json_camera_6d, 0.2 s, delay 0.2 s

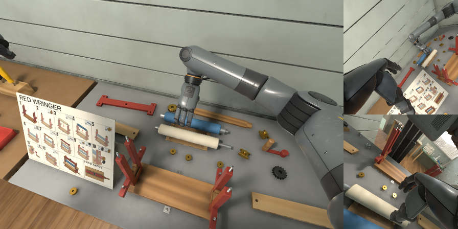R 69 8 663, -1 62 79, -36 73 -58, 65, tips 16 6 124, 27 87 125, 6 87 124, -16 88 121. L -350 -84 280, 1 63 78, -57 64 -52, 96, tips 17 13 122, 29 -106 123, 6 -107 125, -18 -107 121. Base. Head 0 50. Camera 687, 0 -64 -77
{"right": {"position": [0.069, 0.008, 0.663], "rotation": [0.934, 0.289, -0.211, -0.358, 0.732, -0.579], "gripper": 0.065, "thumb": [0.016, 0.006, 0.124], "index": [0.027, 0.087, 0.125], "middle": [0.006, 0.087, 0.124], "ring": [-0.016, 0.088, 0.121]}, "left": {"position": [-0.350, -0.084, 0.280], "rotation": [0.822, 0.439, -0.363, -0.570, 0.640, -0.516], "gripper": 0.096, "thumb": [0.017, 0.013, 0.122], "index": [0.029, -0.106, 0.123], "middle": [0.006, -0.107, 0.125], "ring": [-0.018, -0.107, 0.121]}, "base": [0.000, 0.000, 0.000], "head": [-0.002, 0.881]}

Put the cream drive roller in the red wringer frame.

{"right": {"position": [0.069, 0.042, 0.705], "rotation": [0.951, 0.238, -0.199, -0.310, 0.735, -0.603], "gripper": 0.065, "thumb": [0.016, 0.006, 0.124], "index": [0.027, 0.087, 0.125], "middle": [0.006, 0.087, 0.124], "ring": [-0.016, 0.088, 0.121]}, "left": {"position": [-0.350, -0.084, 0.280], "rotation": [0.822, 0.439, -0.364, -0.570, 0.640, -0.516], "gripper": 0.096, "thumb": [0.017, 0.013, 0.122], "index": [0.029, -0.106, 0.123], "middle": [0.006, -0.107, 0.125], "ring": [-0.018, -0.107, 0.121]}, "base": [0.000, 0.000, 0.000], "head": [-0.001, 0.881]}
